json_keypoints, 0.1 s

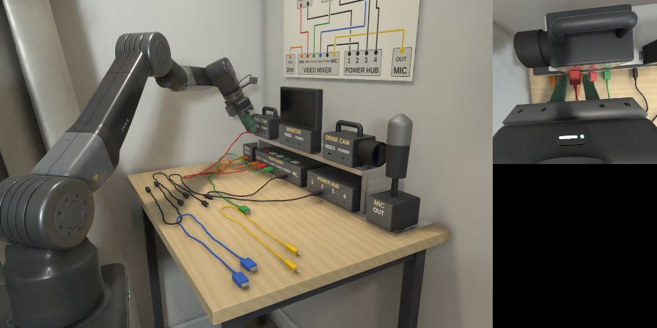R 622 560 153, 45 6 -89, 14 -99 0, 31. Base. Camera 207 -629 375, 30 91 -27, 95 -32 -3
{"arm": {"points": [567.7, 552.3, 260.0, 618.6, 585.0, 153.3, 625.6, 534.7, 153.3]}, "base": [0.0, 0.0, 0.000]}

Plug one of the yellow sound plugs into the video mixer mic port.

{"arm": {"points": [546.9, 547.1, 274.3, 599.2, 576.8, 168.1, 605.0, 532.3, 168.0]}, "base": [0.1, 0.0, 0.000]}
